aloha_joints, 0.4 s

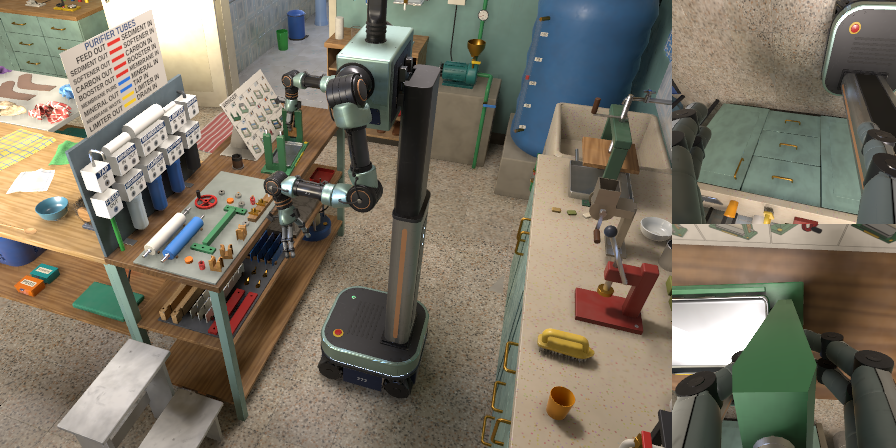R joints 32 23 50 22 -81 70, 568 -444 104, 7 2 -100, 10 -99 -2, 22, tips 0 -20 146, 12 20 146, -12 18 146. L joints -20 9 109 -1 -111 90, 223 313 77, -36 17 -92, -5 -99 -16, 126, tips 0 75 145, 12 -74 147, -12 -74 147. Torso joints 934. Base. Camera -372 1613 1293, 26 -74 -62, -95 -32 -1
[-0.345, 0.152, 1.908, -0.016, -1.938, 1.570, 1.00, 0.000, 0.075, 0.145, 0.012, -0.074, 0.147, -0.012, -0.074, 0.147, 0.553, 0.397, 0.878, 0.377, -1.412, 1.217, 0.17, 0.000, -0.020, 0.146, 0.012, 0.020, 0.146, -0.012, 0.018, 0.146, 0.934, 0.000, 0.000, 0.000]

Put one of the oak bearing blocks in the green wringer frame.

[-0.345, 0.152, 1.908, -0.016, -1.938, 1.570, 1.00, 0.000, 0.075, 0.145, 0.012, -0.074, 0.147, -0.012, -0.074, 0.147, 0.553, 0.398, 0.878, 0.377, -1.411, 1.217, 0.18, 0.000, -0.022, 0.146, 0.012, 0.021, 0.146, -0.012, 0.020, 0.146, 0.934, 0.000, 0.000, 0.000]
